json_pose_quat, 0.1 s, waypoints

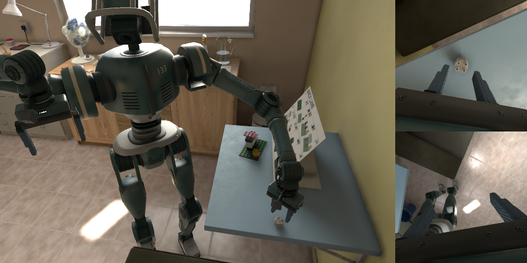R 292 -297 447, 0 0 -100, 0 -100 0, 110. L 530 304 59, -1 -1 -100, -96 -29 1, 48. Base. Camera 959 -195 862, -74 33 -58, 44 90 -4
{"right": {"position": [0.292, -0.297, 0.447], "rotation": [0.000, -1.000, 0.001, 0.000], "gripper": 0.110}, "left": {"position": [0.530, 0.304, 0.059], "rotation": [0.005, 0.802, -0.598, -0.001], "gripper": 0.048}, "base": [0.000, 0.000, 0.000]}

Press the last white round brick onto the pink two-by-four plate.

{"left": {"position": [0.530, 0.304, 0.025]}, "base": [0.000, 0.000, 0.001]}
